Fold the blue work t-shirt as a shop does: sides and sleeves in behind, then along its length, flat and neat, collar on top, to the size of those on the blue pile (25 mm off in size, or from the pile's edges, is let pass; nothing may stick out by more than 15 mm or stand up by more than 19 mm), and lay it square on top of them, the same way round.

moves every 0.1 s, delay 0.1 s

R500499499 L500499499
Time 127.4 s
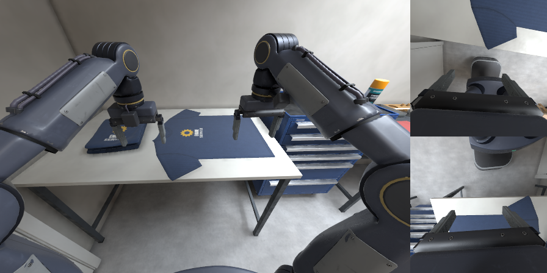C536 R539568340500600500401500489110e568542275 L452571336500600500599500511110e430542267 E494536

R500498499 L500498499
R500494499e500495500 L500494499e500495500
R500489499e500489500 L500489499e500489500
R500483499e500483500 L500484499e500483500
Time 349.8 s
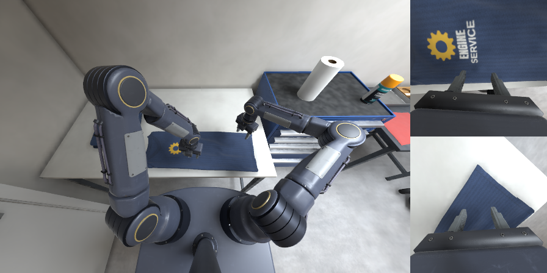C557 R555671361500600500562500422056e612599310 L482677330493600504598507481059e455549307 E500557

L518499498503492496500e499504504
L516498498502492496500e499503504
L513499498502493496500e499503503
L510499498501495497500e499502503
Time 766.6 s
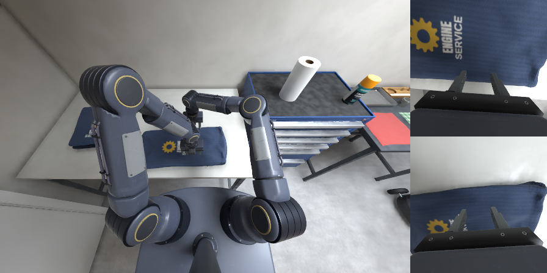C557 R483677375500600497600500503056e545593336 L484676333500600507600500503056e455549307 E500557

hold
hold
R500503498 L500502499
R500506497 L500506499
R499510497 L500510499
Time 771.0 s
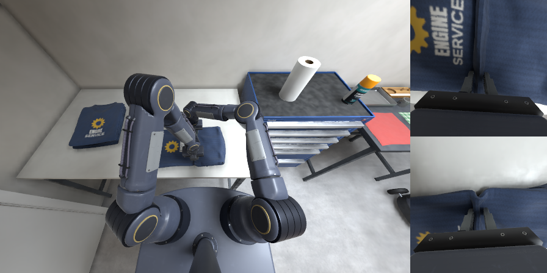C557 R482693374500600497600500504023e543603338 L485693333500600507600500504023e467559316 E500557

hold
R501502498499500500492 L499503498500500500492
hold
R500503499
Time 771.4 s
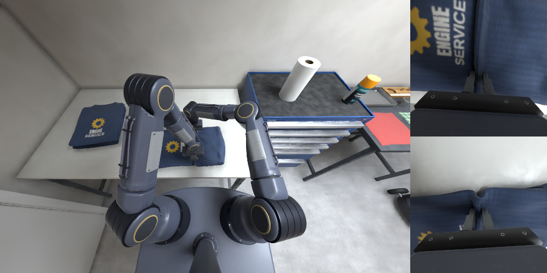C557 R482693374500600497600500504015e543603338 L485693333500600507600500504016e467559316 E500557

hold
R500503498500500500492 L500503499500500501492
R500503498500500500492 L500503499500500501492
R500503499500500500495
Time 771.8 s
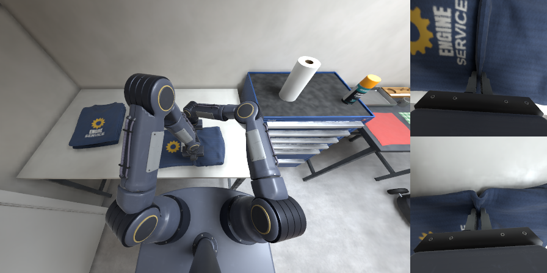C557 R482693374500600497600500504009e543603338 L485693333499600507600500504009e468559316 E500557

R500503499500500500495
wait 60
R501500498 L500500499500499499500
R502496498500500499500 L500496499
R502492499 L500492498500500499500
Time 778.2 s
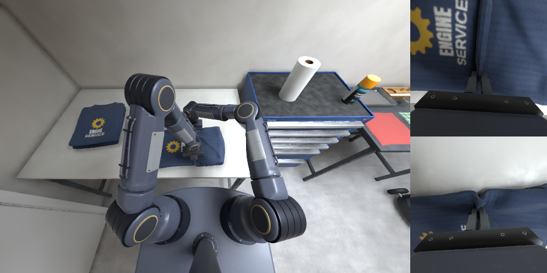C557 R482693374500600497600500504006e543603338 L485693333500600507600500505009e467559315 E500557

R501488499501500498500 L501488498
R501486499 L502486499500500498500
R502484499501500498500 L502484499499500498500
R502483499500500498500 L502483499499500498500
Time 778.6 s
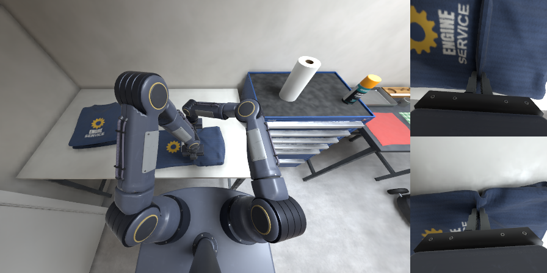C557 R483689374502600498600498504006e543599337 L485689333501600507600498505009e463556313 E500557

R502481499500500498500 L502482499499500498500
R503479499501500498500 L502481499500500498500
R503479499501500498500 L503479499500500497500
R503478499500500497500 L504478498499500497500
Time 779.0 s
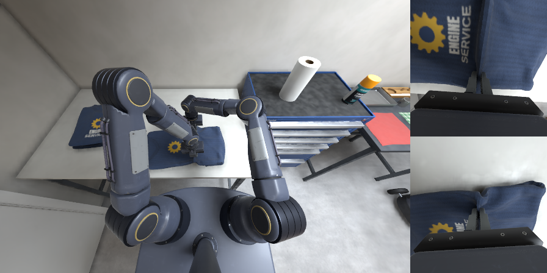C557 R484681374505600498600495504006e543594336 L486681333504600506600495505009e455552310 E500557

R503478499500500497500 L504478499499500497500
R504476499500500497500 L504477500e479493491
R504477498500500497500 L504477499500500498500e480493490
R504477499 L504477499499500497500e483493489
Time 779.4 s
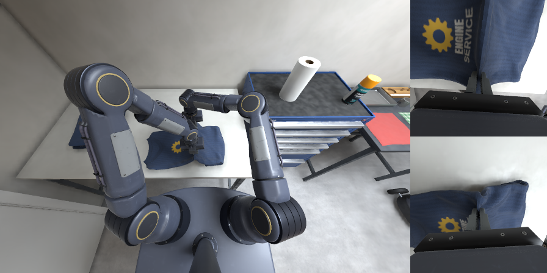C557 R485672374509600498600491504006e543589334 L487672332508600505600492505009e447548306 E500557

R505478499500500498500 L504478499499500497500e486493489
R506478499500500498500 L506479499500500498500e489494490
R505479499500500498500 L506480499500500498500e491495490
R506480499 L506480499e494495490
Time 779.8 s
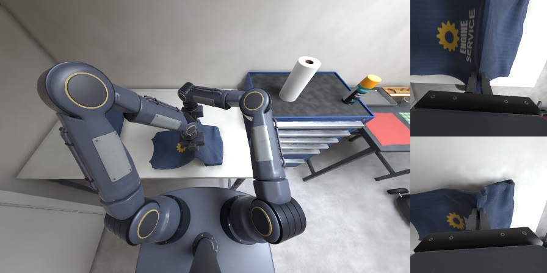C557 R487663374512599498599489504006e543584333 L489663332512599504599488505008e441545300 E500557

R506482499500500499500 L506481499e495496492
R507484499 L507483499
R506485499501500499500 L506485499
R506486499 L506487499500500499500
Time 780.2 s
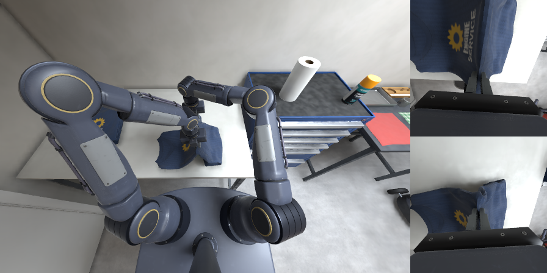C557 R489655374513599498599487504006e545580331 L491655333513599504599487505008e439543296 E500557

R505487499 L505488499
R505489499 L505490499
R504492499e503501501 L504492499
hold
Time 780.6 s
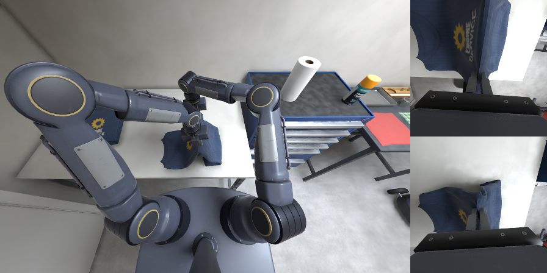C557 R491650374514599499599486504006e546577330 L494650333514599504599486505008e438541294 E500557

L501498499
R500499499
hold
hold
hold
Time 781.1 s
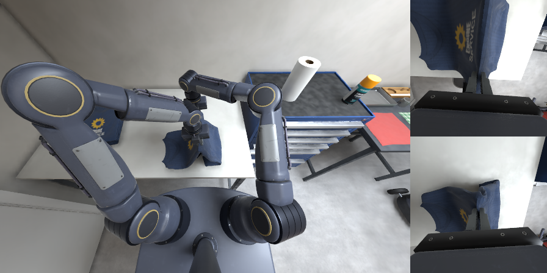C557 R492649374514599499599486504006e547578330 L494649333514599504599486505008e438541294 E500557

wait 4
R497499499 L497499499
R494499499 L493499499
R490499498 L489498499
R488498498 L488498499
R485498499 L486498499
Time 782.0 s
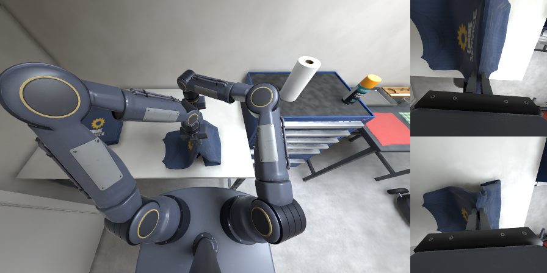C557 R489649374514599499599486504006e545578330 L492649333514599504599486505008e436541293 E500557

R484498499 L484498499
R482498499 L482498499
R482498499 L481498499
R482498499 L482498499
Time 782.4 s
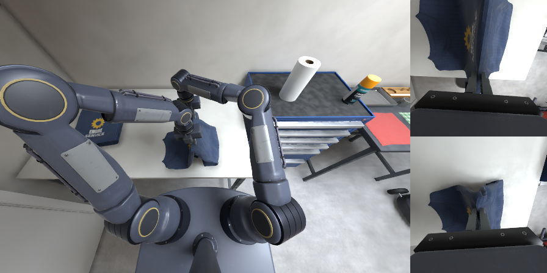C557 R483648374514599499599486504006e539580330 L485648333514599504599486505008e432540289 E500557

R484498499 L483498499
R486498499 L485498499
R487498499 L487498499
R489499499 L490499499
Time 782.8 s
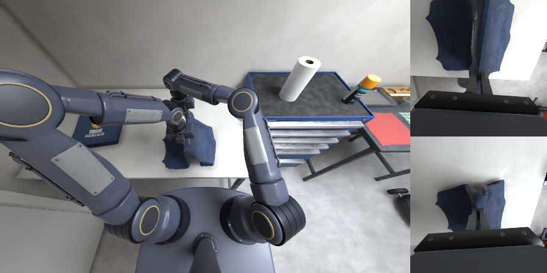C557 R476648374514599499599486504006e532582329 L478648333514599504599486505008e429540286 E500557

R492499499 L493499499
L496499499
hold
hold
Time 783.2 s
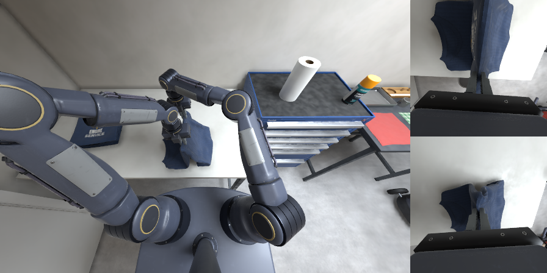C557 R472648374514599499599486504006e528583329 L474648333514599504599486505008e427539284 E500557

hold
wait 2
R502498499
hold
hold
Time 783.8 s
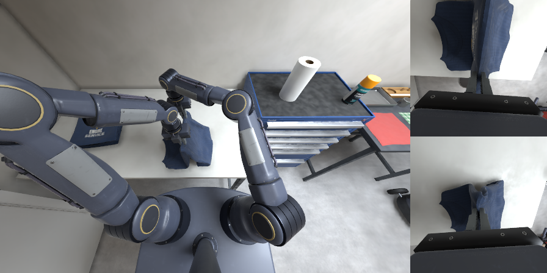C557 R472647374514599499599486504006e528583329 L474648333514599504599486505008e427539284 E500557

hold
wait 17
R504499500 L504499500
R508500502500500501500 L508499502501500501500
R512500504 L512499503501500502500
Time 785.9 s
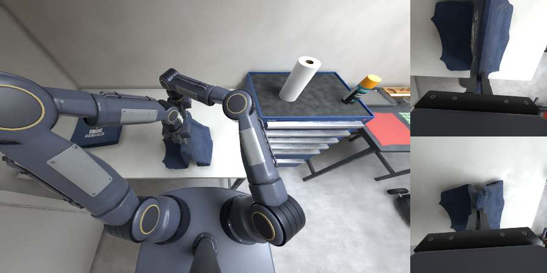C557 R473648374514599499599486504006e529583329 L475648333514599504599486505008e427539285 E500557

R514499504500500502500 L514500504500500502500
R516499505500500503500 L515500505500500502500
R516499505500500503500 L516500506501500503500
R517499505500500502500 L516499505501500503500
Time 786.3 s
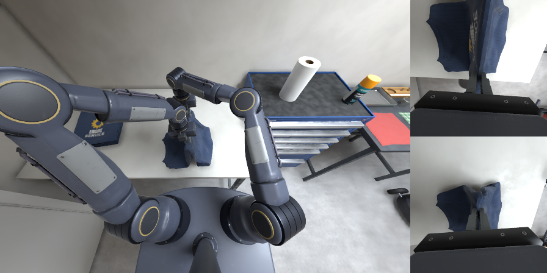C557 R479648377510599499599490504006e534582330 L480648335510599504599489505008e431540288 E500557

R515499505500500502500 L515499505501500502500
R512499504500500502500 L512500504
R509500502 L509500502501500501500
R505499500500500501500 L505499500
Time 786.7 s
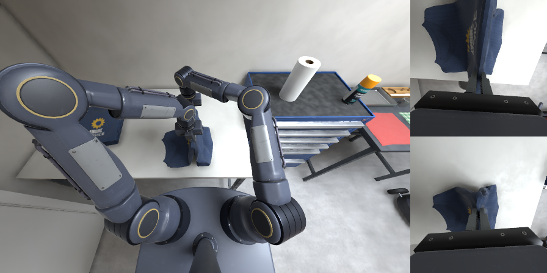C557 R484648379508600499600493504006e540581331 L486648337508600505600492504008e435541292 E500557

hold
hold
hold
hold
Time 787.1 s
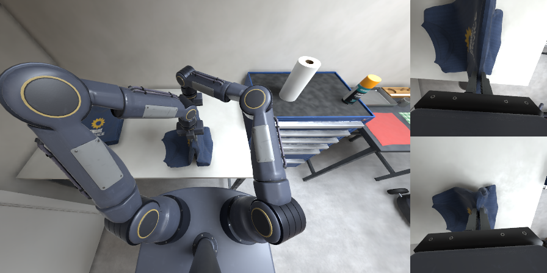C557 R485648379507600499600493504006e542580331 L487648338507600506600493504008e437541293 E500557

hold
B500494500
B499482500
B497466500
L504499499500500501500 B496452500
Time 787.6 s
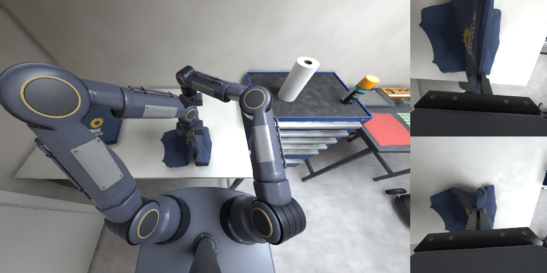C557 R486648379507600499600493505006e542580331 L487648338508600506600492504008e437541293 E500557

B495444499
B495443499
L499500499 B496448500
B497457500
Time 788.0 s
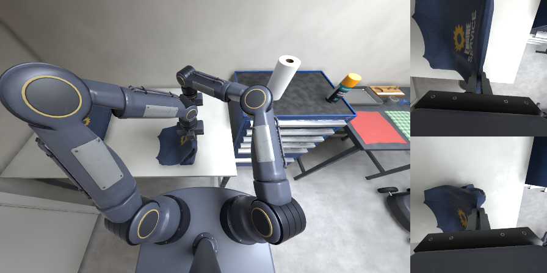C557 R485648379507600499600494504006e538580331 L486648338507600506600493504008e433541293 E500557

B498471500
B499487499
hold
hold
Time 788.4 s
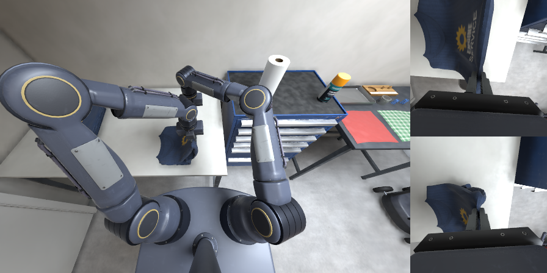C557 R484648379506600499600494504006e540581331 L486648338506600506600493504008e435541293 E500557

hold
hold
hold
hold
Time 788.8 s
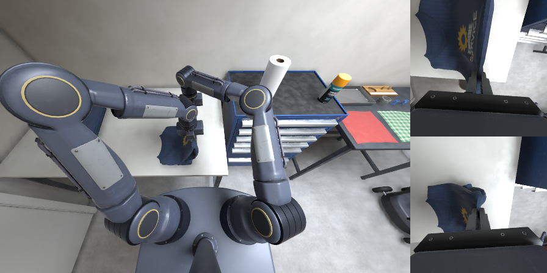C557 R485648379507600499600493504006e541580331 L486648338507600506600493504008e437541293 E500557

hold
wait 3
R501496499 L501496499
R501492499 L501492499
R502488498 L502488498
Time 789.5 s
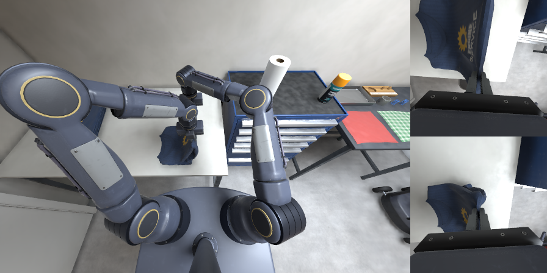C557 R485647379507600499600493504006e542580331 L487647338507600506600493504008e437541292 E500557

R503487498500500501500 L503487498500500501500
R504487498 L505487498
R506487499 L507487499500500501500
R507490499500500501500 L508490499500500501500
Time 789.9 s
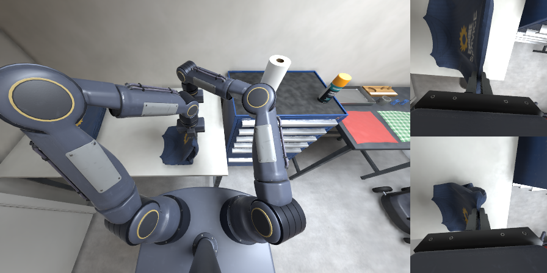C557 R486642379506600499600494504006e543578330 L488642337506600506600494504008e436540290 E500557

R508493498500500502500 L509493499500500502500
R511495498500500502500 L510496498500500502500
R512496499500500502500 L512496499500500502500
R513498499500500502500 L513497499500500502500
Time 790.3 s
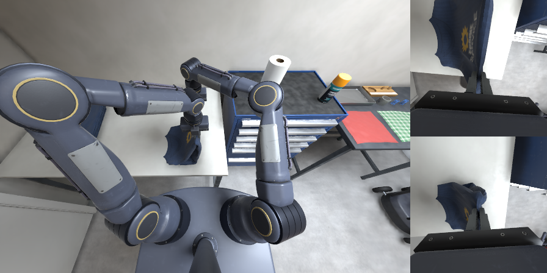C557 R490640379504600499600496505006e547576329 L491640337503600505600496504008e438539290 E500557

R513498499500500502500 L513499499500500502500
R512498499500500502500 L511499499500500502500
R509499499500500502500 L509499499
R505499499 L505499499500500501500
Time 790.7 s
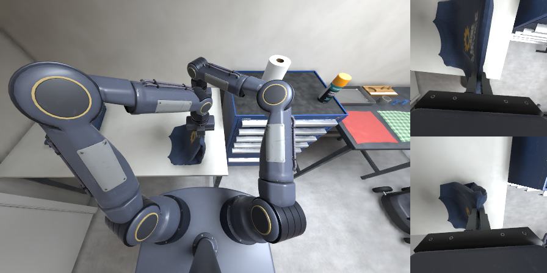C557 R494639379501600498600499505006e553574328 L496639337500600505600499504008e443540293 E500557

hold
hold
hold
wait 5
R501503499 L502503499
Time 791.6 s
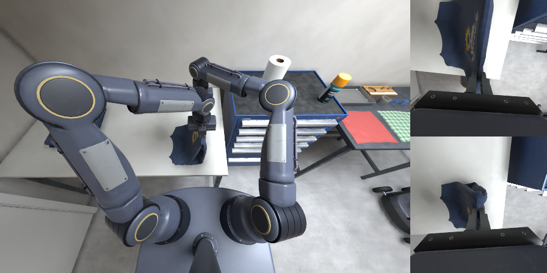C557 R495639379500600498600500504006e554574328 L497639337500600505600500504008e444540293 E500557

R503507499500500501500 L503507498
R504510499 L504510498501500501500
R505511498499500501500 L504511499
R506513498499500501500 L505513499501500501500
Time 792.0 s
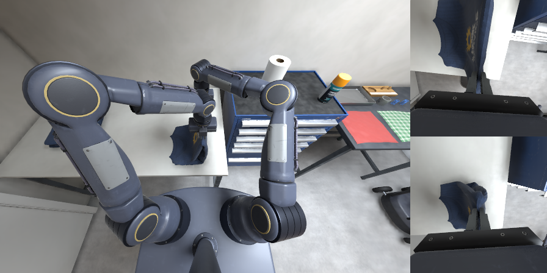C557 R496642379499600498600501504006e555575328 L498642337499600505600501504008e445541295 E500557

R507515498 L506515498501500502500
R508517499500500502500 L509517498
R509517498499500502500 L510517498501500502500
R511518499499500502500 L511518499
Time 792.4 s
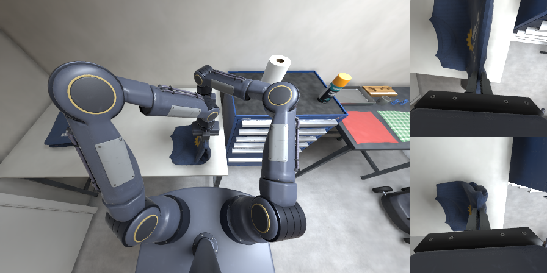C557 R499648378498600497600502505006e559577329 L501648337497600507600503504008e450543298 E500557

R513518498500500502500 L513519499500500502500
R516518499500500502500e518510502 L515519499500500502500
R517519499500500503500 L517519499500500503500
R517519499500500503500 L517518499
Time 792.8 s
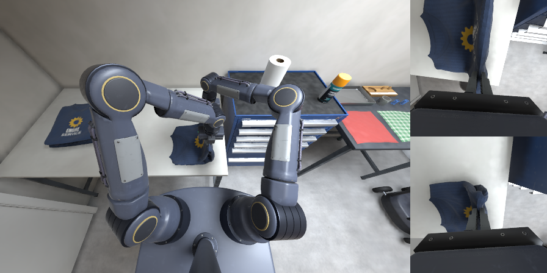C557 R504656378495600496600505504006e565580330 L506656337494600507600505504008e458546303 E500557

R517519499500500502500 L517519499500500502500
R517518499500500502500 L517518499500500502500
R517518499500500503500 L517518499500500503500
R517518499500500503500 L517517499
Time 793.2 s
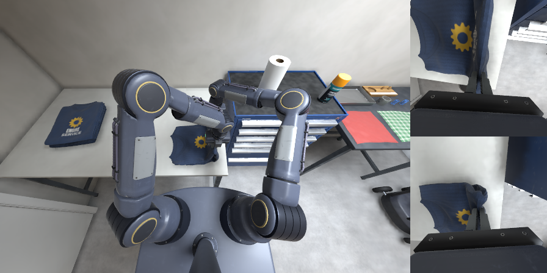C557 R511665378491600496600509504006e572583330 L513665337491599506599509504008e468552307 E500557

R516517499500500502500 L516517499500500502500
R515516499500500502500 L515516499500500502500
R514515499500500502500 L514516499501500502500e518517507
R512514499500500502500 L512515499501500502500e515515506
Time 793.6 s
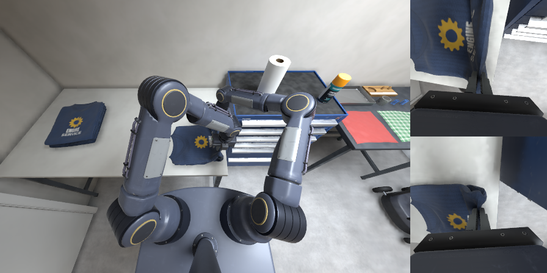C557 R518672378488599496599512505006e578587329 L520672337487599506599512504008e478558310 E500557

R510513499 L510513499
R509512499500500501500 L508511499500500501500
R507511499 L507511499
R506509499500500501500 L506510499
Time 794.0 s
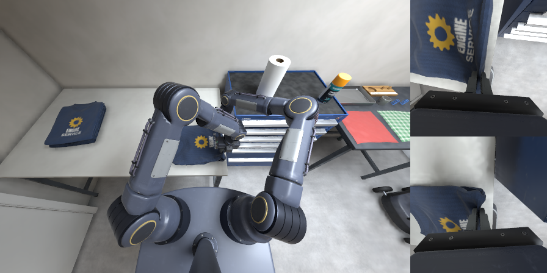C557 R523678378486599496599515505006e582590329 L525678337485599507599515504008e483563312 E500557

R505507499 L505507499500500500500
L502503499
hold
hold
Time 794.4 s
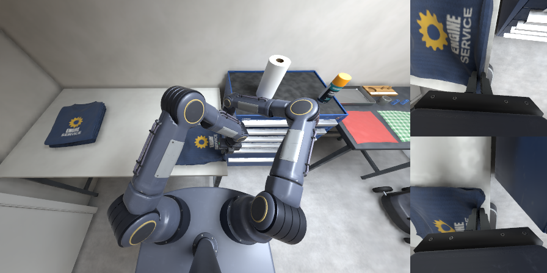C557 R525681378485599495599516505006e583591328 L527681337484599506599515504008e486566312 E500557

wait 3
R498499499
L498499499
hold
hold
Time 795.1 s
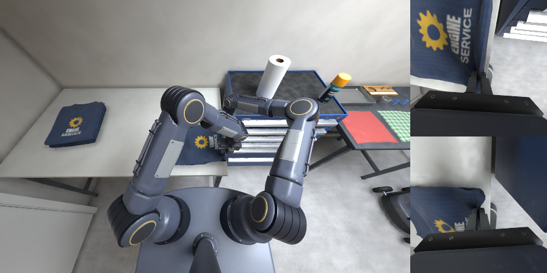C557 R525681378485599495599516505006e583591329 L527681337485599506599515504008e486566312 E500557

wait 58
R499503499 L499503499
R499506499501500500520 L499507499500500501517
R499505499
R499502499500500500500 L500502499500500500500
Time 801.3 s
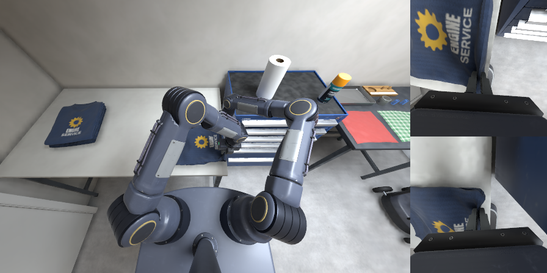C557 R525683378485599496599516505006e583592329 L527683337484598506599516504008e487567313 E500557

hold
hold
hold
R500498499 L499498499
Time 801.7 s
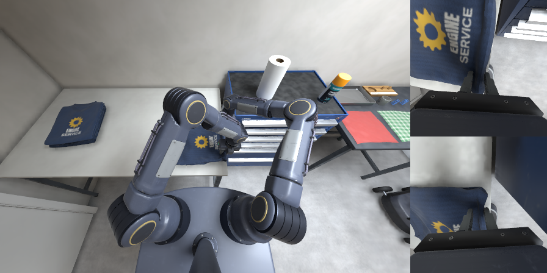C557 R525683378485599496599516505026e583592329 L527683337484599506599516504025e487567313 E500557

R501491499500500499500 L501491499500500499500
R502483499500500498507 L502483499500500498507
R498472499501500497500 L498473499501500497500
R492466499501500496500 L492467499501500496500
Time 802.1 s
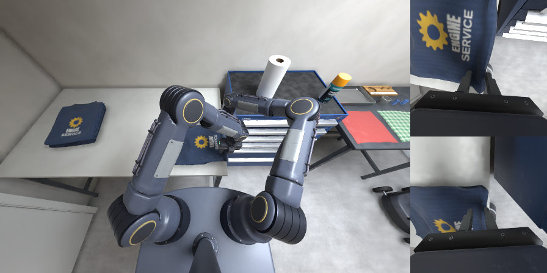C557 R526679378486599496599514505028e583590328 L527679337486599506599514504032e486565312 E500557

R486474500500500497500 L487474498500500496500
R484486501500500498500 L484485497
R482493501500500498500 L481493496
R477492501500500498505 L477492495500500499504
